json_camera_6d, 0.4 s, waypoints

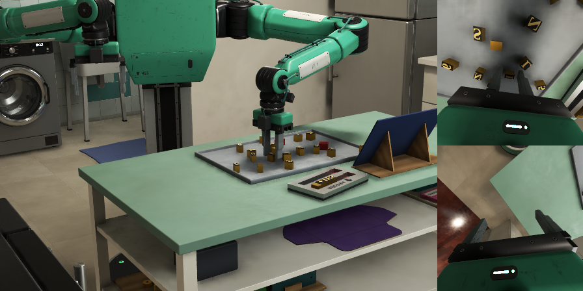R -311 -147 1726, 2 96 29, 99 -6 11, 110. L 153 20 1863, 3 96 29, 68 19 -70, 34. Base. Camera 1450, -2 -96 -29
{"right": {"position": [-0.311, -0.147, 1.726], "rotation": [-0.121, -0.286, 0.951, 0.992, -0.055, 0.110], "gripper": 0.110}, "left": {"position": [0.153, 0.020, 1.863], "rotation": [0.731, -0.218, 0.647, 0.682, 0.194, -0.705], "gripper": 0.034}, "base": [0.000, 0.000, 0.000]}

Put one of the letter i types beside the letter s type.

{"right": {"position": [-0.311, -0.147, 1.726], "rotation": [-0.121, -0.286, 0.951, 0.992, -0.055, 0.110], "gripper": 0.110}, "left": {"position": [0.153, 0.017, 1.862], "rotation": [0.730, -0.217, 0.647, 0.682, 0.194, -0.705], "gripper": 0.000}, "base": [0.000, 0.000, 0.000]}
